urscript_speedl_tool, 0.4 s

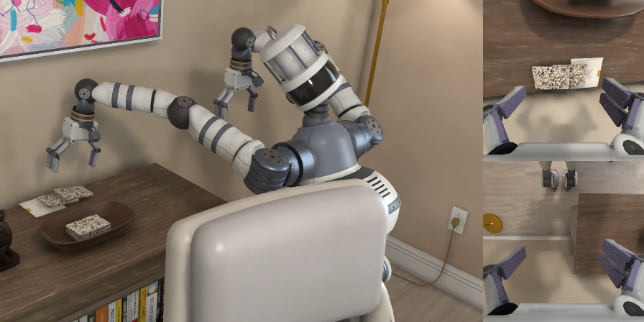R 44 650 1753, 0 100 0, -69 0 -73, 120. L -409 794 1599, -18 98 -8, -68 -18 -71, 120. Camera 899, 4 41 91, 100 -9 0

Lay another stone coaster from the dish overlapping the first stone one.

speedl(in_tool([0.000, 0.000, 0.000, 0.00, 0.00, 0.00]), a=5) # right
rq_move(0) # right
speedl(in_tool([0.005, 0.009, -0.016, 0.00, 0.00, 0.00]), a=5) # left
rq_move(1) # left
